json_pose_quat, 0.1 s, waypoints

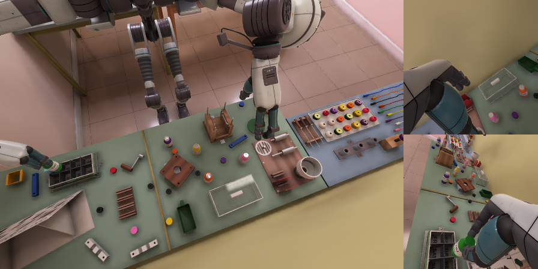R 648 -455 185, 0 1 -100, 43 90 0, 8, tips 22 39 153, 23 79 155, 9 56 78. L 724 238 300, 0 0 -100, -100 0 0, 119, tips 22 14 152, 30 -130 154, 6 -130 154. Base. Camera 957 14 767, -41 12 -91, 27 96 0
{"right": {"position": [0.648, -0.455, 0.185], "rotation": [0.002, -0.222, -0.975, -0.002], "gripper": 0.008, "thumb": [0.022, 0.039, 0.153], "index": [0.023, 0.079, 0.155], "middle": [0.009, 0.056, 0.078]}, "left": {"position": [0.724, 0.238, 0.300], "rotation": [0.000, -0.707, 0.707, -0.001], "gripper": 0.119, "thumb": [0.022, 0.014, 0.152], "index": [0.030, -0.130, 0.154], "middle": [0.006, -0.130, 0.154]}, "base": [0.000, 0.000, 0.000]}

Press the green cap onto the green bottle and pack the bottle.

{"right": {"position": [0.663, -0.511, 0.145], "rotation": [0.000, -0.227, -0.974, 0.001], "gripper": 0.000, "thumb": [0.022, 0.050, 0.150], "index": [0.025, 0.069, 0.152], "middle": [0.009, 0.055, 0.078]}}
